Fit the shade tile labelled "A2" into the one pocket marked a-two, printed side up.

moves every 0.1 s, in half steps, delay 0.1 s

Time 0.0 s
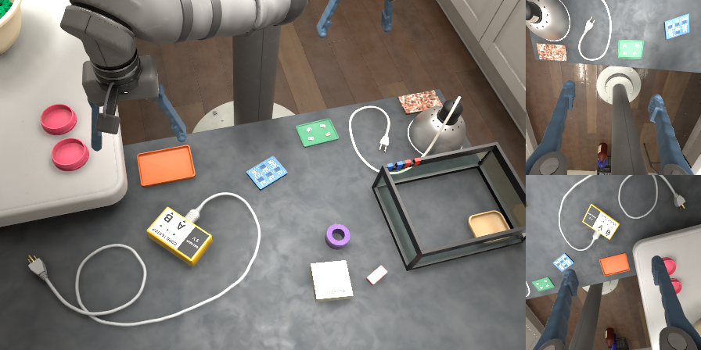C559 R455666366500600500401500484124e513632418 L555672442500600500401500484124e621600492

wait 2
R498500500500500502500
R494500499498502504500
R488498499499502508500
R484496498499504510500
R478496499498504514500
R473494497496504517500
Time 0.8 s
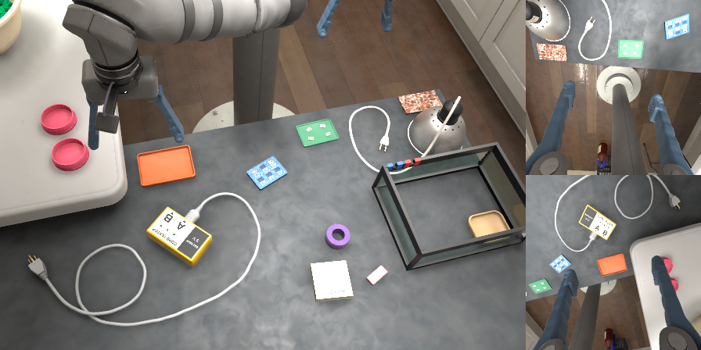C559 R454666366497600499401497485124e512633418 L555672442500600500401500484124e621600492

R470492497496506521500
R467490496495506525500
R465488494495506529500e496544504
R465484492494506533500e497548506
R465480492492506535500
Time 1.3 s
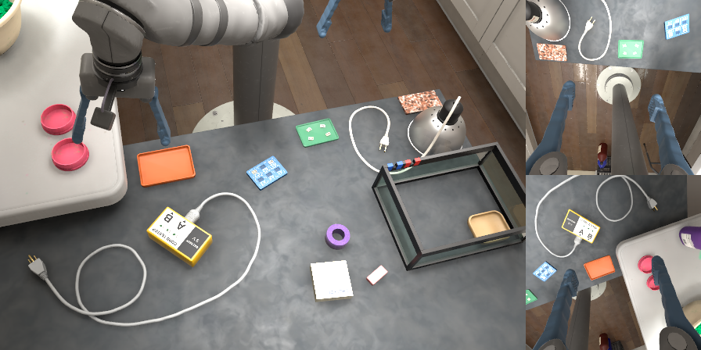C559 R447664365482598497402481490124e511641418 L555672442500600500401500484124e621600492

R467476490490506539500
R470472487489504542500
R476468485487502544500
R484466484485500546500e488576517
R494464481483498548500
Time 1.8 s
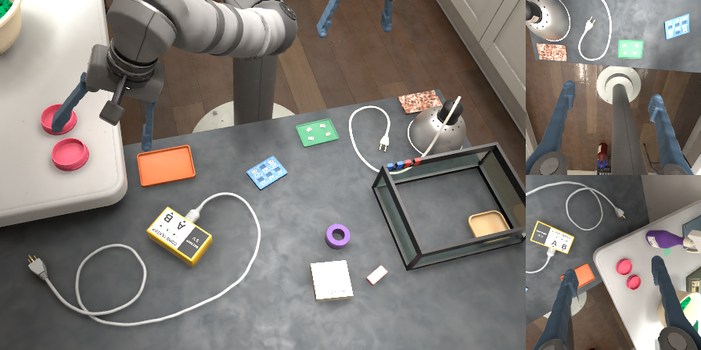C559 R441660363458590492410458495124e510653420 L555672442500600500401500484124e621600492

R508462479484496550500
R521462475482492552500
R537466472480486555500
R555470472478482555500e473596543
R573478472476476555500e472596552
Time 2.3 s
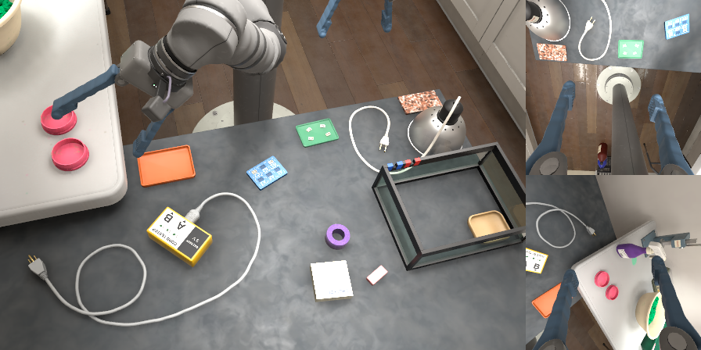C559 R442651358428566480433426500124e506670425 L555672442500600500401500484124e621600492

R595486471476470553500
R616498473476464551500
R634510477477458549500
R647518483479452547500
R656522488479448545500e433576550
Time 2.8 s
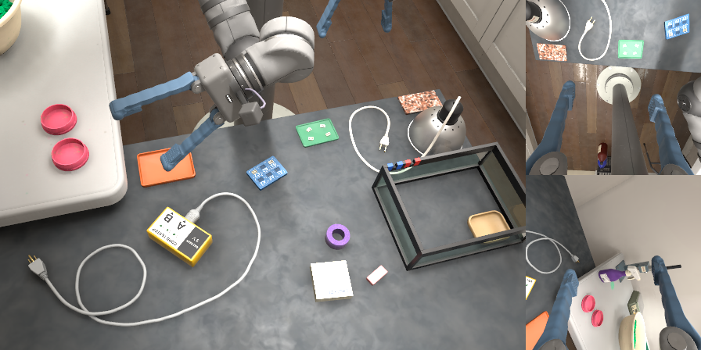C559 R462649353416530455464407504124e499690437 L555672442500600500401500484124e621600492

R660524492481444542500e419564533
R658524494485442542500e403548515
R651528497489440546500e391532494
R639536500495442549500e376516476
R623550502500442556500e365500463
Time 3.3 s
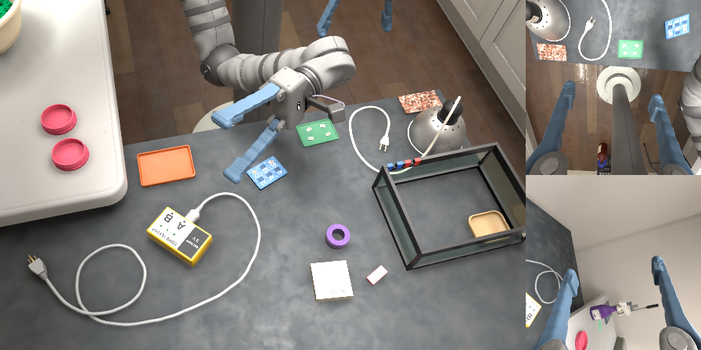C559 R494653351435498424493401509124e483703443 L555672442500600500401500484124e621600492

R601564503507446564500e356484456
R578576499513450575500e348472453
R556576496516452589500e346458455
R542568493516454605500e342446458
R533552492514454619500e343432464
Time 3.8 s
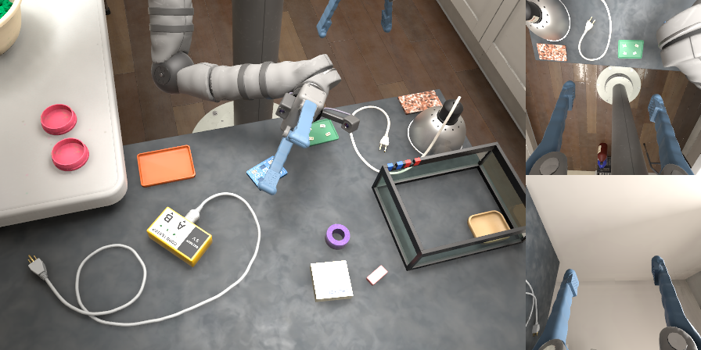C559 R515665351474481405536407509124e455700436 L555672442500600500401500484124e621600492

R532538498507452632500e346420469
R535526510500448637500e348408475
R537520528490444638500e355400484
R537516544479442633500e366396491
R532516555466440629500e379396500
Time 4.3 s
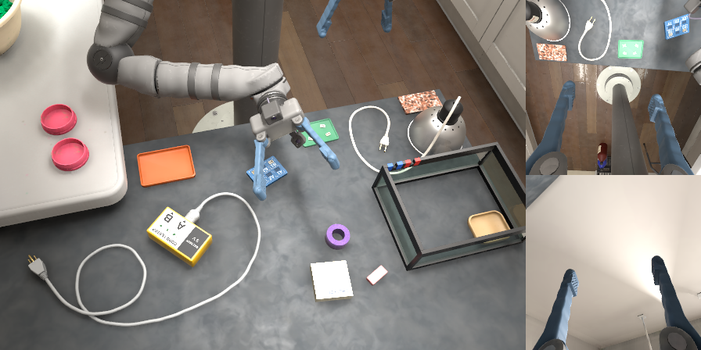C559 R523674352525485404591469528124e425685430 L555672442500600500401500484124e621600492

R527510557452442624500e396402506
R520504550433446622500e413412510
R512494535413450621500e431428512
R508490519395454619500e447444512
R507494505380456614500e463460512
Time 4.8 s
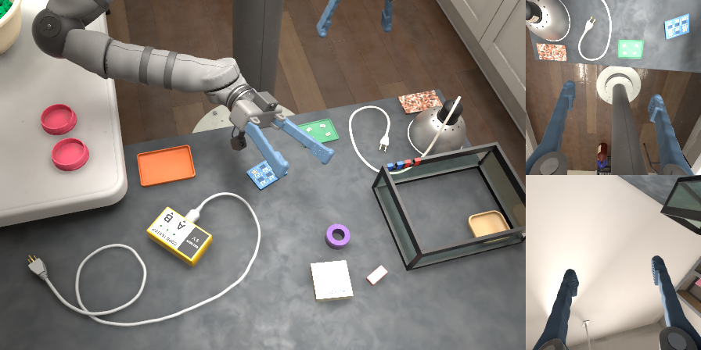C559 R529677363566497425561560552124e405668431 L555672442500600500401500484124e621600492

R508504499374456609500e477476509
R512518501379454600500e490488503
R522534516391450589500
R537546540412446576500
R553554573437440566500
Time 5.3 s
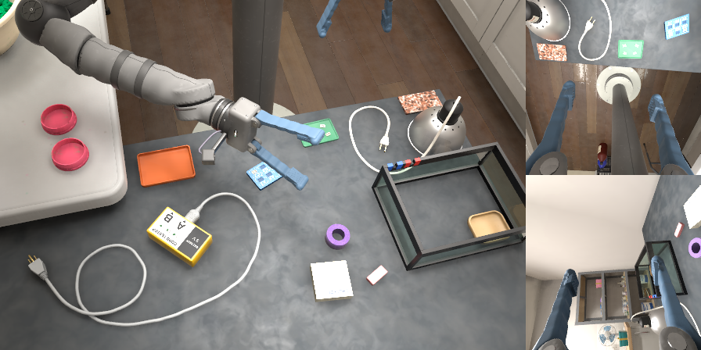C559 R531679364587504451487598485124e400663433 L555672442500600500401500484124e621600492

R562556604462438557500
R563554630486438550500e532482464
R555552645501442548500
R541550644510448549500
R523548634510456549500e536474462
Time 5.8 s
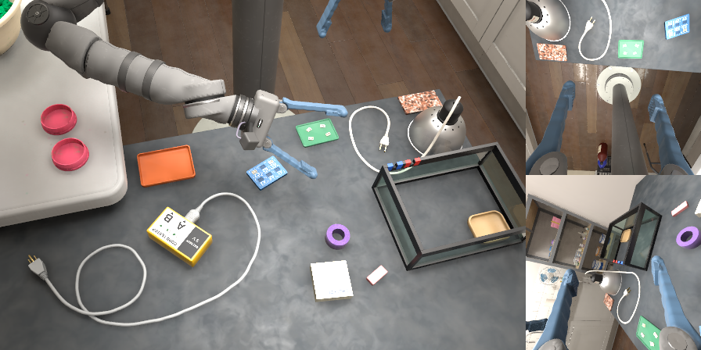C559 R543691385594531487467579448124e405661427 L555672442500600500401500484124e621600492

R503548618508464551500e536470462
R487548600504470552500e532466464
R473548582500476552500e532464466
R463544563496480551500e531464468
R455540543492486549500e529464471
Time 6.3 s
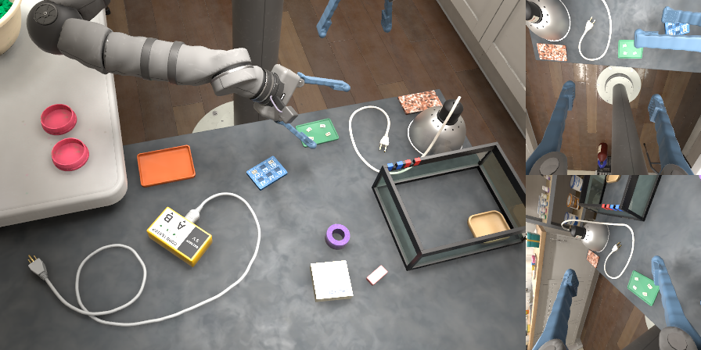C559 R544701409578562511455567441124e412655420 L555672442500600500401500484124e621600492

R451534528489490548500e527464473
R447530514485494546500e525464475
R446524502483496542500e524464477
R445518494480498538500e520464482
R448512486480502536500e518466484
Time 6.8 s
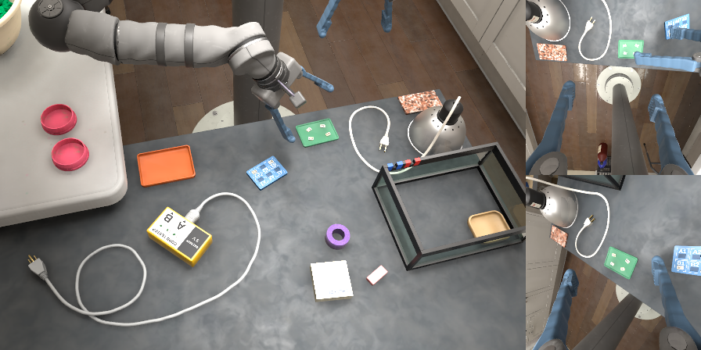C559 R534708415553585509441544433124e416648415 L555672442500600500401500484124e621600492

R452506481480502533500e518468484
R455502477479504529500e517470486
R457498477479504525500e513472488
R461496476480504522500e511474491
R465494476482504520500e511476491
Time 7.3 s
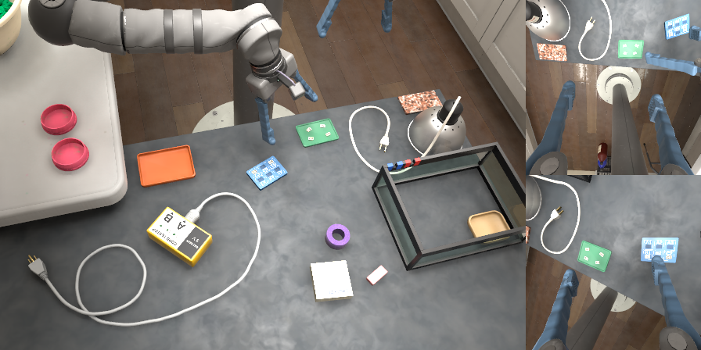C559 R524709411533594495432520429124e419641412 L555672442500600500401500484124e621600492

R471492477484504516500e509480493
R475492479485504514500e507484495
R480492482489504511500e507486495
R484494486491504509500e506488495
R489496491
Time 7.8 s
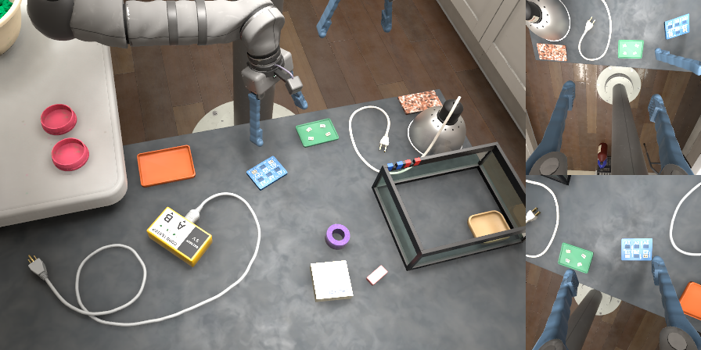C559 R518708407522596483429504430124e421637411 L555672442500600500401500484124e621600492

R493498495
R498498496498500502500
hold
R500500500
hold
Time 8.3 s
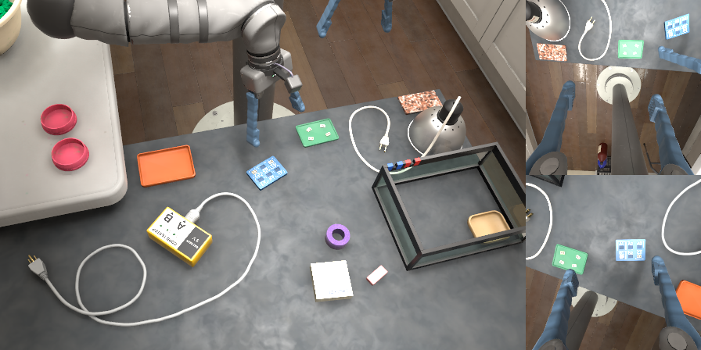C559 R517707405519596481428500431124e421636411 L555672442500600500401500484124e621600492

hold
R522510516500500500460 L515500510
R546520533500500500460 L535500522
R575534554500500500460 L561500537
R590548566 L578500547
R596566570500498500460 L587500555
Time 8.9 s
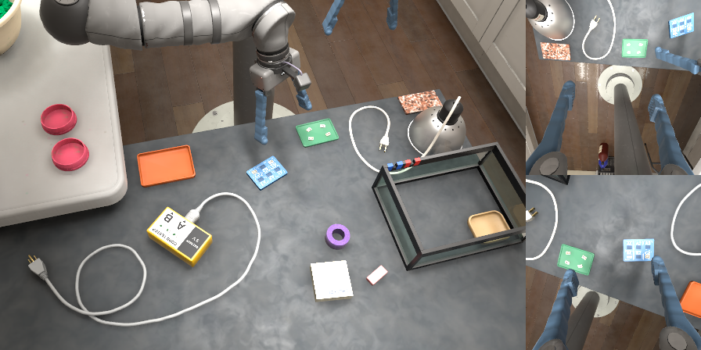C559 R523710409519596480428500431117e428638408 L559672444500600500401500484124e625600496

R592580568500498500460 L589500556
R573584554500498498460 L578500549
R551582539500498498460 L561500539
R529568523500498498476 L537500524
R514552513
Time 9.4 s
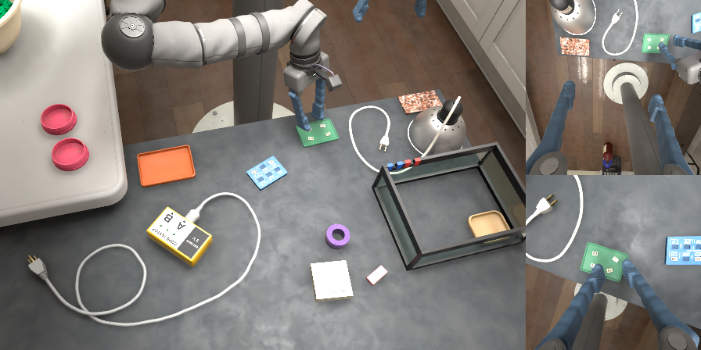C559 R539725421519596481429500430021e450649404 L576672455500600499401499484124e637600511

R505530506
hold
R500504500
hold
hold
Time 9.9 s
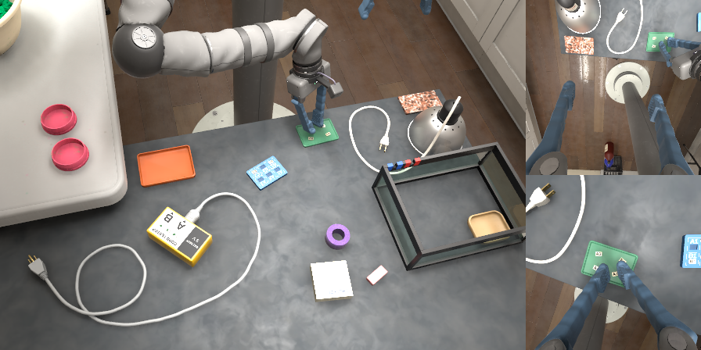C559 R541732423519596481429500429013e452653405 L578672456500600500401500484124e638600514

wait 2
R500508498500502500500
R498518498
R498522498
R500520498
R502516500
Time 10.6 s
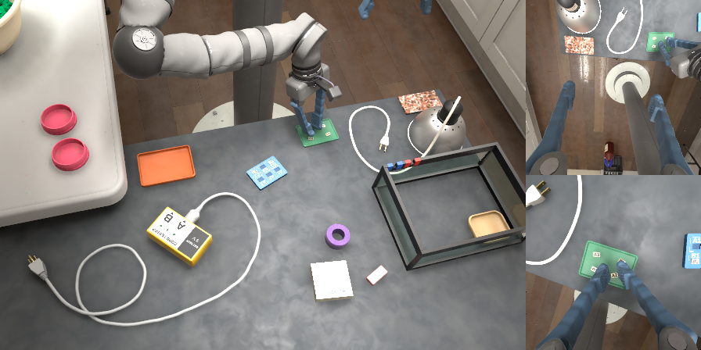C559 R541734423519596480428500430013e452655406 L578672456500600500401500484124e638600513

R500512502
R500508502
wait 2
R500502500
R500500500500500500497
hold
R500498500500500500497
R500500500500500500497
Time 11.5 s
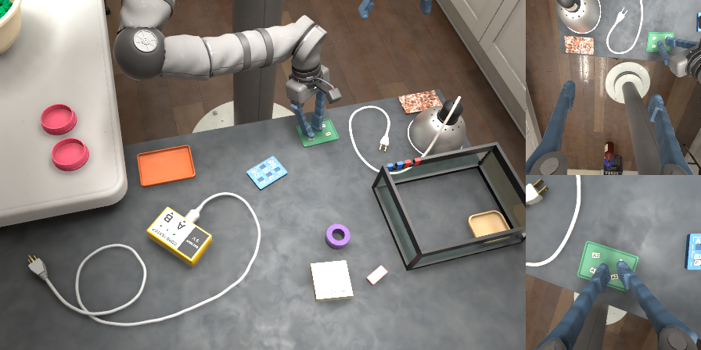C559 R541736423519596480428500430013e452656406 L578672456500600500401500484124e638600513

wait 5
R500508502
R500514502
R498516502
hold
hold
hold
R498514500500500500497
hold
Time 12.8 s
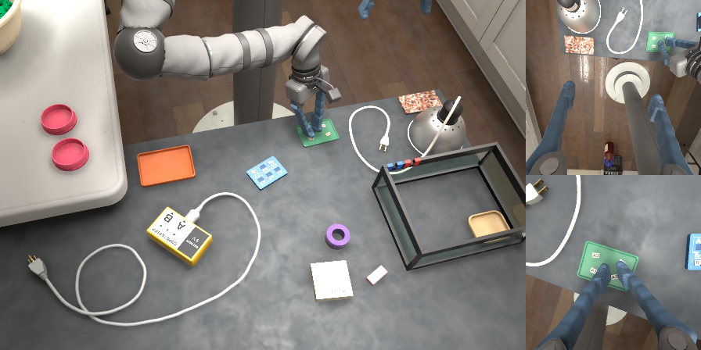C559 R541736423519596480428500430010e452656406 L578672456500600500401500484124e638600513

hold
hold
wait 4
R498506500
R498500500500500502507
R498498500
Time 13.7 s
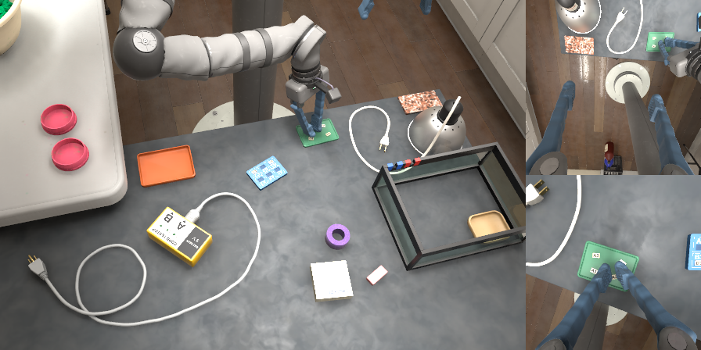C559 R541736423520596480428500430007e452656406 L578672456500600500401500484124e638600513

hold
hold
hold
R500500500500500500496
hold
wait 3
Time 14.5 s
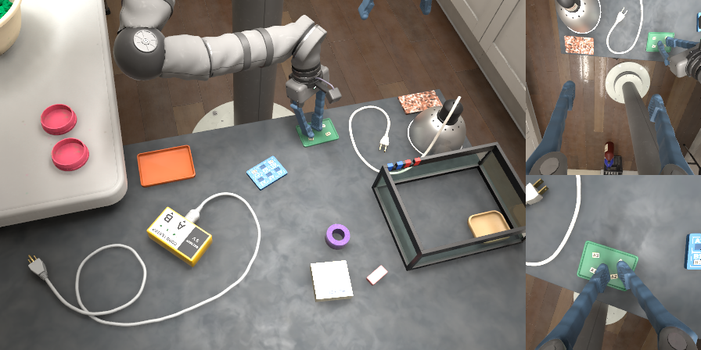C559 R541736423519596480429500430013e452656406 L578672456500600500401500484124e638600513

hold
hold
hold
R500504500
R500512500
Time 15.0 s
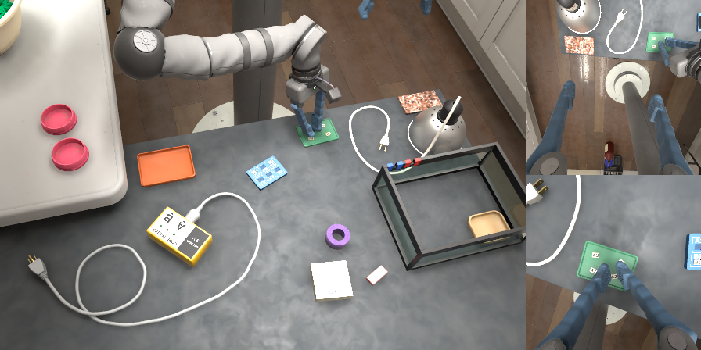C559 R541736423519596480429500430009e452656406 L578672456500600500401500484124e638600513

R500516500
hold
hold
hold
R500514500500500500497
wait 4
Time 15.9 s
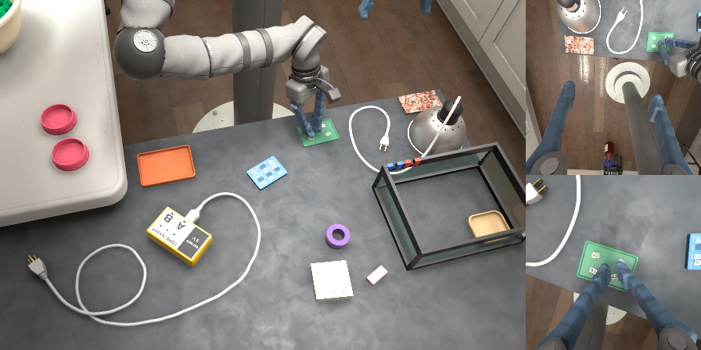C559 R541736423519596480429500430009e452656406 L578672456500600500401500484124e638600513

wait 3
R500506502
R498496500
R493486491500502500500
R483474478500506500500
R464468452500508500500 L500500500
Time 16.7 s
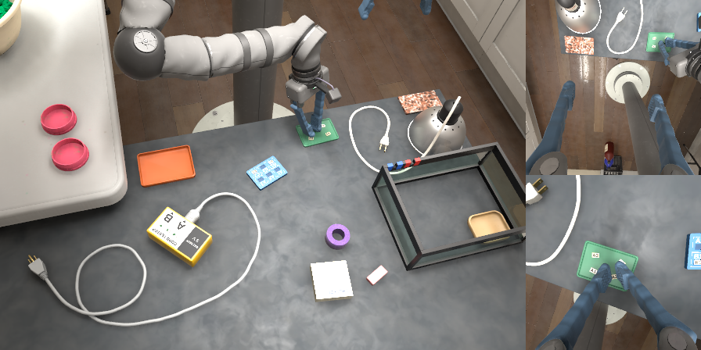C559 R541735422519596480428500430007e452655406 L578672456500600500401500484124e638600513

R448470429500510500500
R436476413500510500500
R429484407500510500500
R427492404500510500500
R427498404500510500500
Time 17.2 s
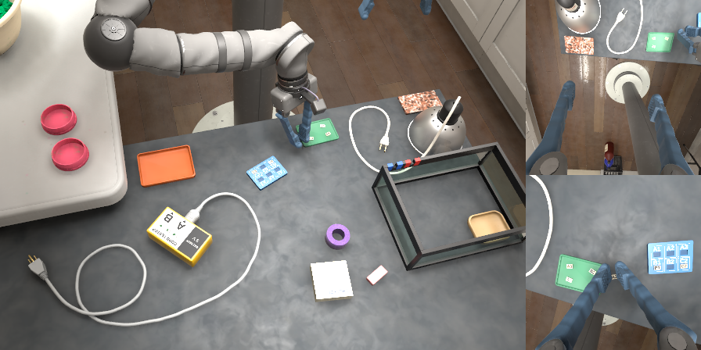C559 R531730409518596479424500435007e439650407 L578672456500600500401500484124e638600514

R434506413500510500500e440482517
R443514424500510500500e453486513
R457520442498508500500
R469522461498508500500
R482518480
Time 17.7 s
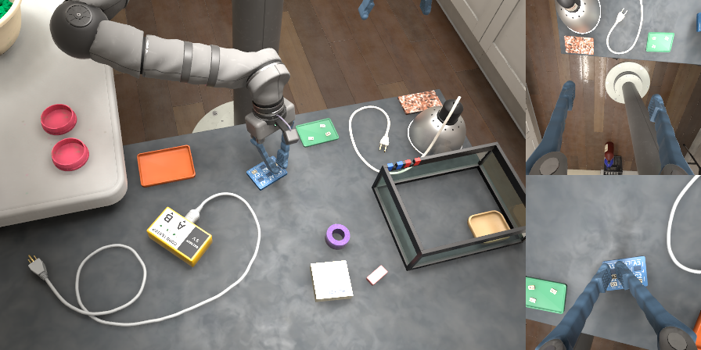C559 R518731392517596478420500440007e427647410 L578672456500600500401500484124e638600514

hold
R498504496
hold
hold
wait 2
R500504500
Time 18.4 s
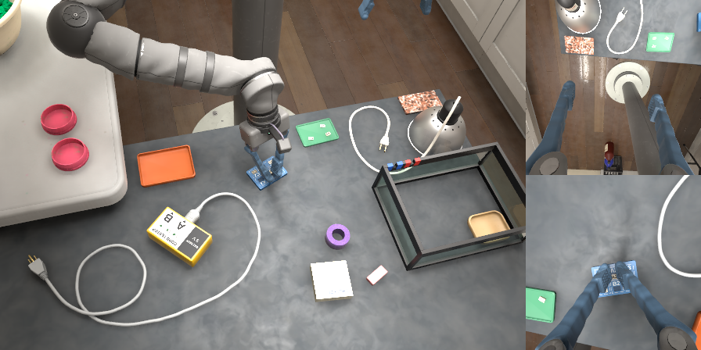C559 R516734389516596477418500442007e425647410 L578672456500600500401500484124e638600513

R500506500
R500506498
hold
R500502500
hold
hold
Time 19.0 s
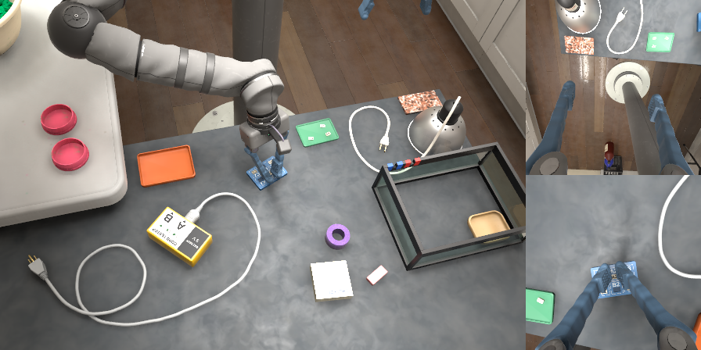C559 R516734389516596477418500442007e425648411 L578672456500600500401500484124e638600513

hold
hold
hold
R500500500500500500505
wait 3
R500498500
R500492500
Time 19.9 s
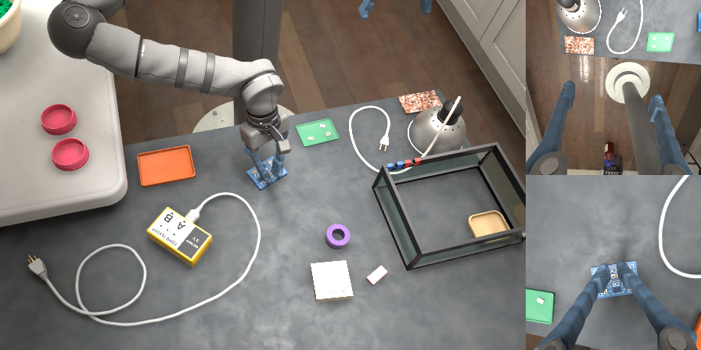C559 R516735389516596477418500442012e425648411 L578672456500600500401500484124e638600513

R500480500500500500528
R500456500
R500434500500500500532
R500424500
R500426498
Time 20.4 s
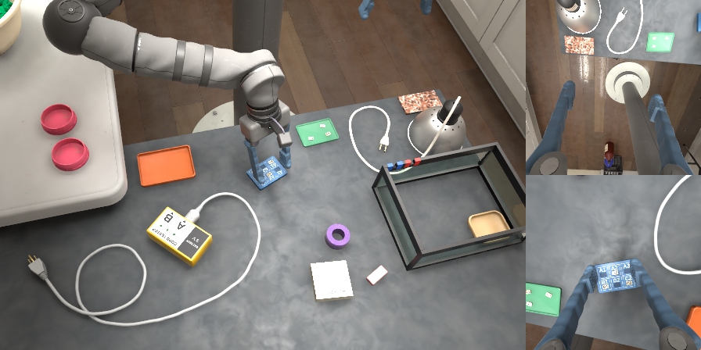C559 R516727389516596477418500442060e424645410 L578672456500600500401500484124e638600513

R500442500
R500460500
R500478500
hold
hold
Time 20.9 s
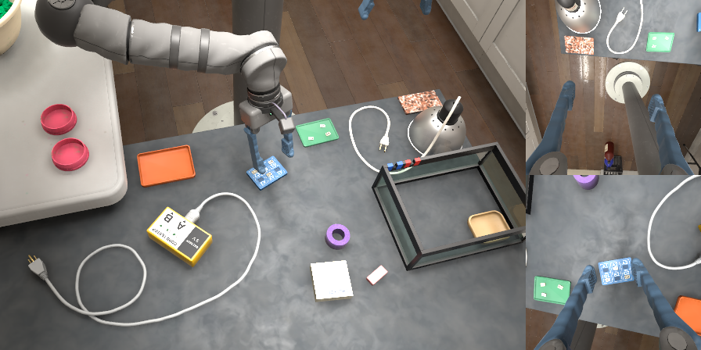C559 R516717389516596477418500442060e423640410 L578672456500600500401500484124e638600513

hold
hold
hold
hold
hold
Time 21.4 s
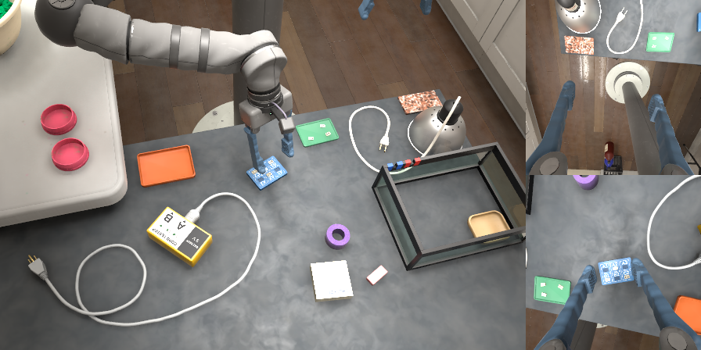C559 R516717389516596477418500442060e423640410 L578672456500600500401500484124e638600513

hold
hold
hold
hold
hold
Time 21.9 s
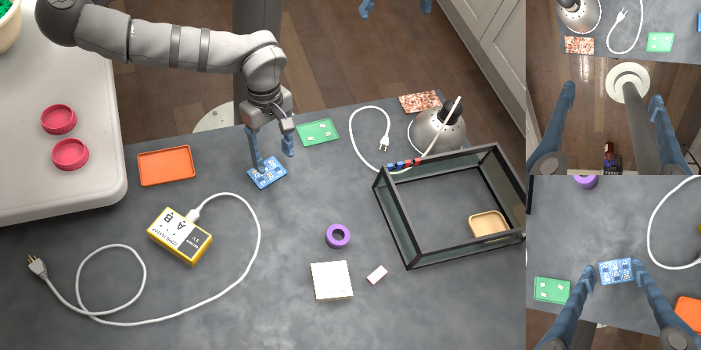C559 R516717389516596477418500442060e423640410 L578672456500600500401500484124e638600513

done
